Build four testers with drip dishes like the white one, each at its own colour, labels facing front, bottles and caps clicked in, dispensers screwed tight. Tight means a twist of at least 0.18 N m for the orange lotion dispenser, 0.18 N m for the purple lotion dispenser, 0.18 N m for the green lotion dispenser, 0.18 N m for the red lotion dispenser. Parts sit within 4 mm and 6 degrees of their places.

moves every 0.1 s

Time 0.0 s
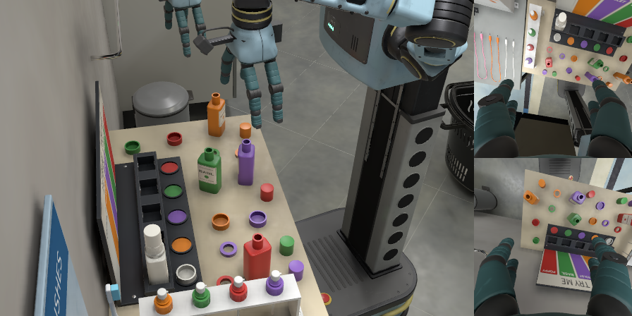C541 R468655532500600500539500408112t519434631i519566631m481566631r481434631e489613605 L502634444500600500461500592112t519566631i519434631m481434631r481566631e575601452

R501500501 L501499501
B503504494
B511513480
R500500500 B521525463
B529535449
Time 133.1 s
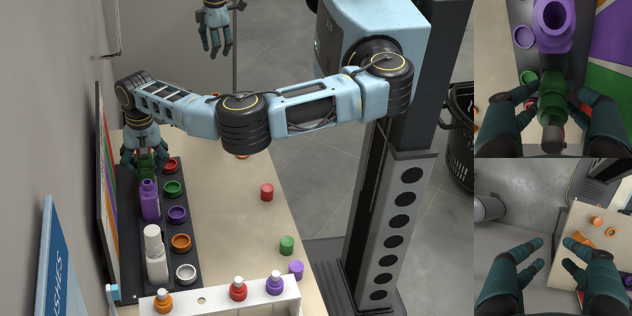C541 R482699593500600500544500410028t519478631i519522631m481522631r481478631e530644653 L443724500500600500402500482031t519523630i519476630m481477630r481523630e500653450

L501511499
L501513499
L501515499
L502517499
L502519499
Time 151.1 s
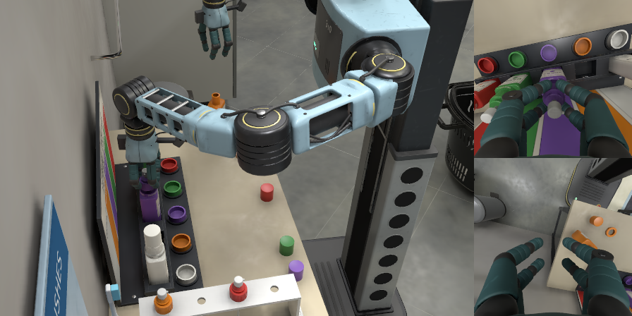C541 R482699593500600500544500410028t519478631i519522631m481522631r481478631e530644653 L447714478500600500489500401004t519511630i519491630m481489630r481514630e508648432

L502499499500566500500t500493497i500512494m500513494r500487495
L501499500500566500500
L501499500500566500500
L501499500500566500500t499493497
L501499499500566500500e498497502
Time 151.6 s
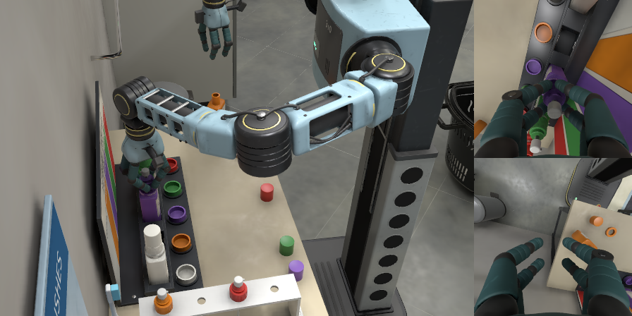C541 R482699593500600500544500410028t519478631i519522631m481522631r481478631e530644653 L447714478500600500409500459003t519510630i519492630m481489630r481514630e508649432

L501499499500566500500
L502499500500566500500
L502499500500564500500r500488495
L501499500500553500500t499499499i500505497m500506497r500493497
L501499499500537500500t499507501i500493500m500495500r500503500
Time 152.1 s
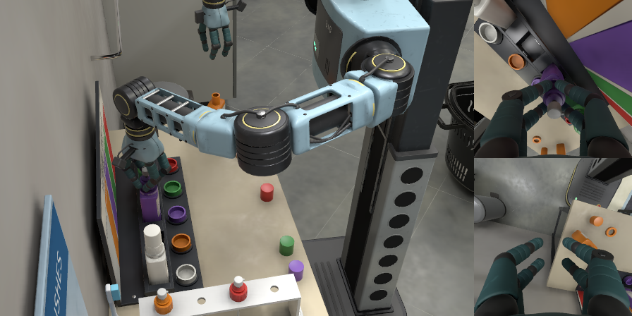C541 R482699593500600500544500410028t519478631i519522631m481522631r481478631e530644653 L447714478500600500416500554003t519511630i519491630m481489630r481514630e508648432

L501498500500510500500t499512501i500486501m500488501r500509501
L502498499500484500500t500512502i500485502m500488501r500509501
L502498500500460500500t500509501m500490501r500508501
L501499499500444501500t500503501i500495501m500496501r500504501
L501500499500437501500i500499500r500501500
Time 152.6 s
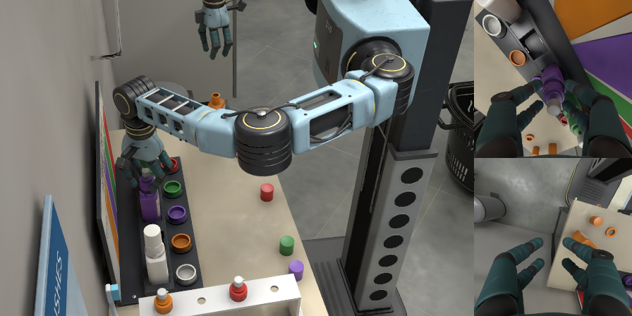C541 R482699593500600500544500410028t519478631i519522631m481522631r481478631e530644653 L447713478500600499404500529032t519524631i519476631m481477631r481523631e508648432

L501500499500435500500t500497500i500502500m500502500r500498500
L501500500501434500500t500495498i500507498m500506498r500493498e498497502
L501499500500434500500t500496500i500504500m500504500r500496500
L501499500500434500500t500496499i500506499m500506499r500494499
L501499500500434500500t500501501i500499501m500499501r500501501
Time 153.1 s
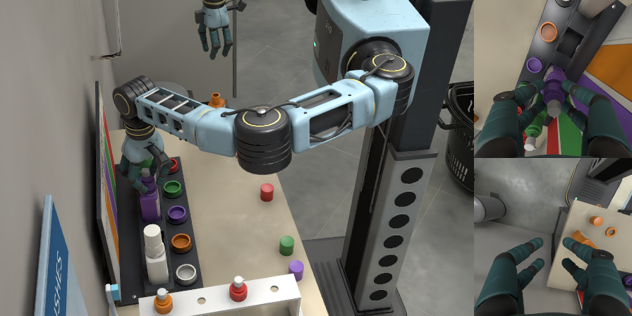C541 R482699593500600500544500410028t519478631i519522631m481522631r481478631e530644653 L447714478500600500426500432022t518519631i519481631m481481631r481519631e508647432

L501500499500434501500t500496499i500506499m500506499r500494499
L501500499500434501500t500500501i500499501m500499501r500501501
L501500499500434500500
L502499500501437500500t500496501i500504501m500504501r500496501
L502499500500447500500t500494500i500505500m500505500r500495500
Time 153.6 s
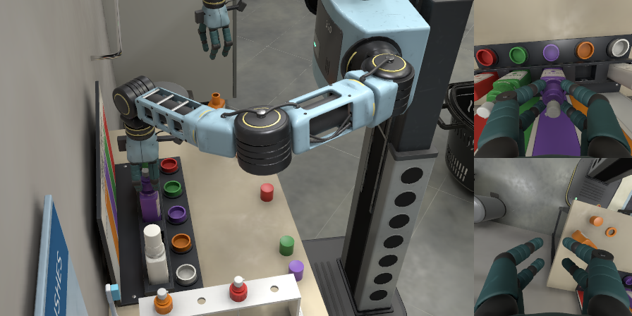C541 R482699593500600500544500410028t519478631i519522631m481522631r481478631e530644653 L447714478500600500521500402019t518518632i519483631m481482631r481517631e508648432

L501500499500460500500t500494500i500506500m500506500r500494500
L501500499500477500500t500498499i500502499m500503499r500498499
Lt500495498i500507497m500508497r500492497
Lt500491496i500513494m500514494r500487494
Lt500490495i500515493m500516493r500485493
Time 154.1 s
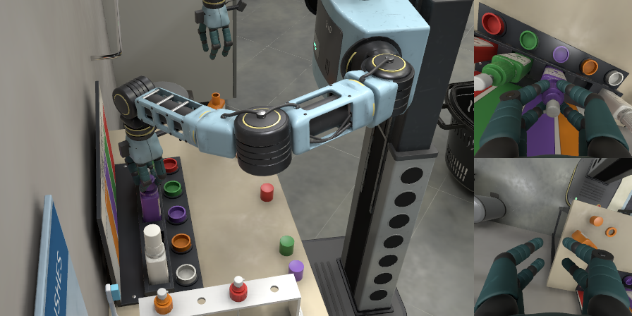C541 R482699593500600500544500410028t519478631i519522631m481522631r481478631e530644653 L447714478500600500555500416007t519512631i519488630m481488631r481512631e508648432

Lt500490495i500515493m500515493r500485493
L501499500500503500500t500491497i500514494
L502499500500513500500i500514494r500485494
L502499500500526500500
L501499499500543500500
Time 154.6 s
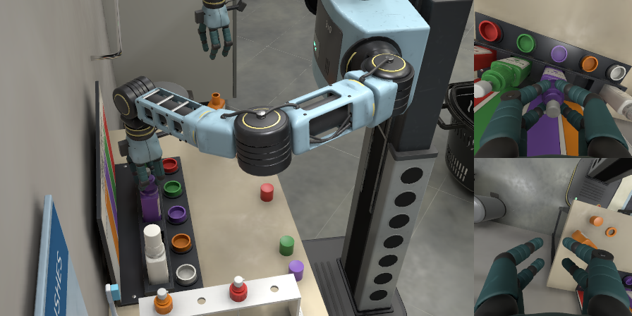C541 R482699593500600500544500410028t519478631i519522631m481522631r481478631e530644653 L447714478500600500542499409004t519510630i519489630m481489630r481511630e508648432

L501499499500556500500
L501499499500563500500
L502499500500565500500
L502499500500566500500e498498502
L501499500500566500500
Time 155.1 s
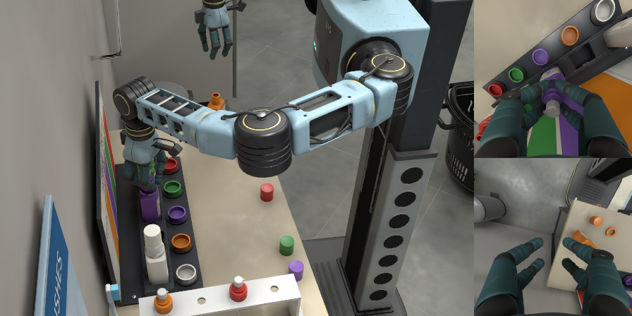C541 R482699593500600500544500410028t519478631i519522631m481522631r481478631e530644653 L447714478500600500450500413004t519510630i519489630m481489630r481511630e508649432

L501499500500566500500
L501499500500566500500
L502499500500566500500
L502499499500566500500
L502499499500566500500
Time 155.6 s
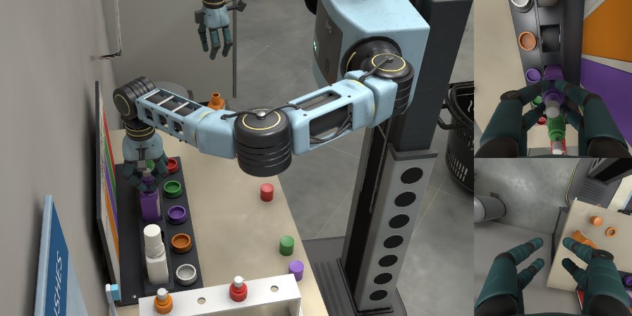C541 R482699593500600500544500410028t519478631i519522631m481522631r481478631e530644653 L447714478500600500400500500004t519510630i519489630m481489630r481511630e508649432

L501499499500563500500r500486494
L501499500500553500500t499498498i500507496m500507496r500493496
L501499500500537500500t499507500i500496500m500496500r500505500
L502499500500510500500t499513501i500489501m500488501r500512501e498496502
L502498500500484500500t499513501i500488501m500487501r500512501
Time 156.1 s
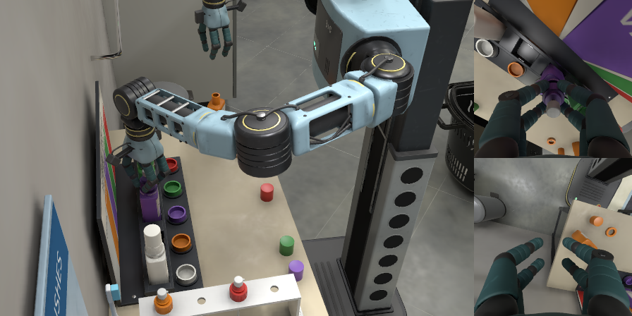C541 R482699593500600500544500410028t519478631i519522631m481522631r481478631e530644653 L447714478500600500423500564014t519516630i519486630m481486630r481515631e508649432

L501498499500460500500t500510501i500489501m500489501r500510501
L501499499500445500500t500503500i500495500m500496500r500504500
L501500499500437500500i500499500
L501500500500434501500t500495500i500505500m500505500r500496500
L501499500500434501500
